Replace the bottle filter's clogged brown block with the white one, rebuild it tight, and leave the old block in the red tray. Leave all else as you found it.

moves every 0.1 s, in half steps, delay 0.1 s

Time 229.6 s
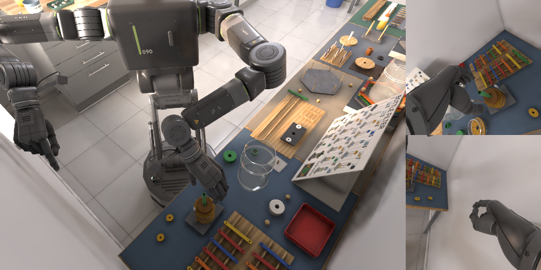C553 R390646347505598484530483406000t532578595i529610622m506540564r490537559l478537554e322602431 L497672329500600500423500564070t515496625i521411626m504411626r487411622l472409608e541606389

hold
hold
L501512502
L501528502
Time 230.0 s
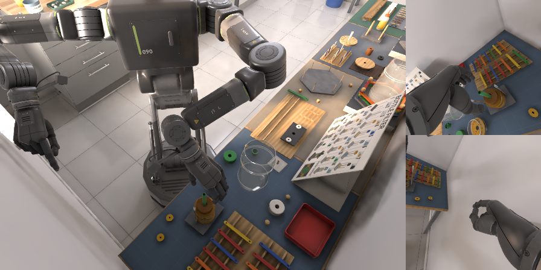C553 R390646347506598484530483406000t532578595i529610622m506540564r490537559l478537554e322602431 L497673329500600500423500564070t515496625i521411626m504411626r487411622l472409608e541606389

L503546503
L504554501e489526495
L504560501
L501558502
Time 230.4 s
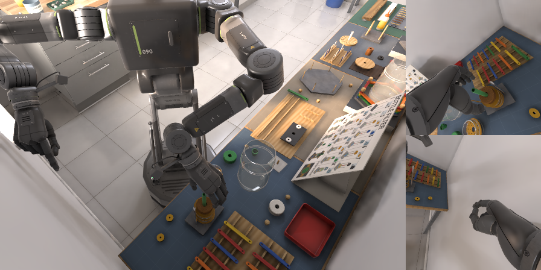C553 R390646347506598484530483406000t532578595i529610622m506540564r490537559l478537554e322602431 L497683329500600500423500564070t515496625i521411626m504411626r487411622l472409608e539611389

L501560502
L501558502
L501546502
L501532502
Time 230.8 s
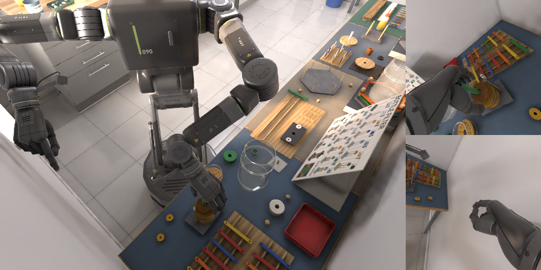C553 R390646347506598484530483406000t532578595i529610622m506540564r490537559l478537554e322602431 L497695329500600500423500564070t515496625i521411626m504411626r487411622l472409608e538618388

hold
L501504502
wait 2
Lt500495500i500504500m500506500r500505500l500506501
Lt500490500i500510500m500511500r500510500l500512501
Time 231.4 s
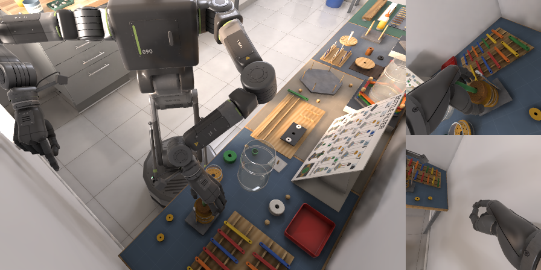C553 R390646347506598484530483406000t532578595i529610622m506540564r490537559l478537554e322602431 L497697329500600500423500564070t515496625i521411626m504411626r487411622l472409609e537620388

Lt500489500i500511500m500512500r500511500
Lt500491500i500509500m500505500r500505500l500503499
Lt500497500m500503500r500504500l500501500
Lt500500499i500501500r500505500l500504500
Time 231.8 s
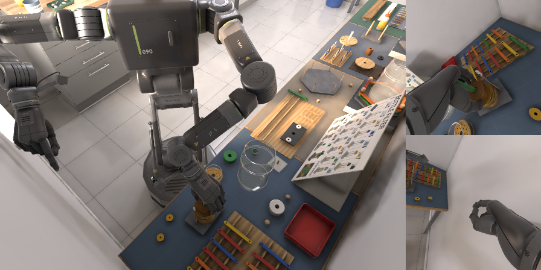C553 R390646347506598484530483406000t532578595i529610622m506540564r490537559l478537554e322602431 L497697329500600500423500564050t515487625i521421626m504422626r487421622l472420609e537620388

Lt501495499i500503499m500503499r500506500l500506500
Lt501490499i500505499m500503499
Li500506499
L501496502t500488499i499508499m500505499r500502500l500502500
